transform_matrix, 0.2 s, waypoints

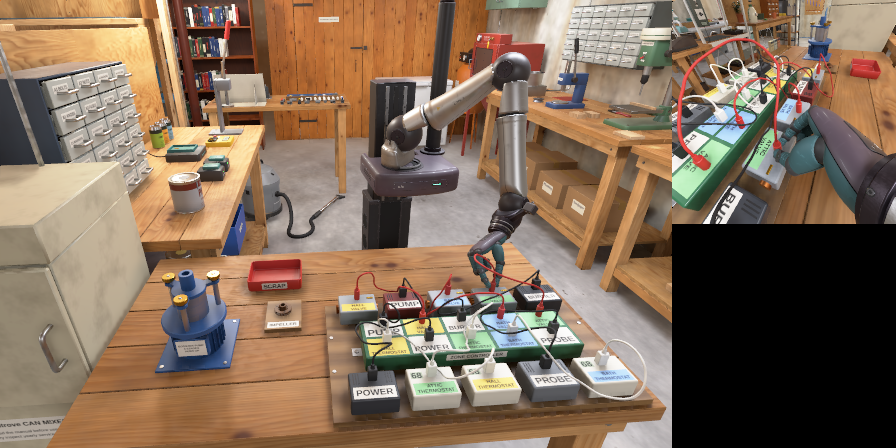R 525 97 76, 63 -3 -78, 2 -100 6, 0, tips 17 36 123, 17 57 125, 7 45 63, -10 43 56, -22 41 51. Base. Camera 1284 -422 670, -88 14 -45, 16 99 -1
matrix: 0.778 0.021 0.628 0.525 0.054 -0.998 -0.034 0.097 0.626 0.060 -0.777 0.076; gripper: 0.000; thumb: 0.017 0.036 0.123; index: 0.017 0.057 0.125; middle: 0.007 0.045 0.063; ring: -0.010 0.043 0.056; little: -0.022 0.041 0.051
base: 0.000 0.000 0.000

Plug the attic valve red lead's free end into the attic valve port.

matrix: 0.761 0.199 0.617 0.525 0.194 -0.978 0.077 0.096 0.619 0.061 -0.783 0.075; thumb: 0.018 0.063 0.111; index: 0.021 0.028 0.111; middle: 0.007 0.045 0.064; ring: -0.010 0.042 0.057; little: -0.021 0.042 0.052
